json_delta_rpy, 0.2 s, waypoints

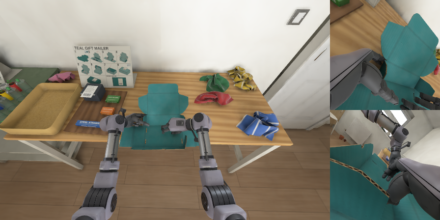R 604 -21 845, 18 41 -90, -1 91 41, 42, tips 15 20 120, 23 77 125, 5 76 125, -11 40 66, -27 38 59. L 669 111 872, 0 -93 -38, -83 -21 52, 96, tips 15 13 123, 26 -106 124, 5 -107 126, -11 -40 66, -27 -38 60. Base. Head 0 52. Camera 236 0 1529, 62 0 -79, 0 -100 0

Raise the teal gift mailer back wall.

{"right": {"position": {"x": -2.3, "y": -0.5, "z": -6.6}, "rotation": {"roll": 0.5, "pitch": 0.3, "yaw": 0.0}, "grip": 0.54, "thumb": {"thumb_x": 1.0, "thumb_y": -10.0, "thumb_z": 2.0}, "index": {"index_x": -0.1, "index_y": 0.5, "index_z": -0.7}, "ring": {"ring_x": 0.0, "ring_y": 0.0, "ring_z": 0.8}, "little": {"little_x": 0.2, "little_y": -0.2, "little_z": 0.4}}, "left": {"position": {"x": -14.0, "y": -6.0, "z": 0.0}, "rotation": {"roll": 3.6, "pitch": -2.9, "yaw": -3.6}, "thumb": {"thumb_x": 0.2, "thumb_y": -0.8, "thumb_z": -0.1}, "index": {"index_x": -0.1, "index_y": 0.7, "index_z": 0.2}, "middle": {"middle_x": 0.0, "middle_y": 0.0, "middle_z": 0.1}, "ring": {"ring_x": 0.0, "ring_y": -0.6, "ring_z": -0.4}, "little": {"little_x": 0.1, "little_y": -0.1, "little_z": -0.4}}, "base": {"forward": 0.3, "left": 0.0, "turn_left": 0.0}, "head": {"pan": 0.4, "tilt": 0.4}}
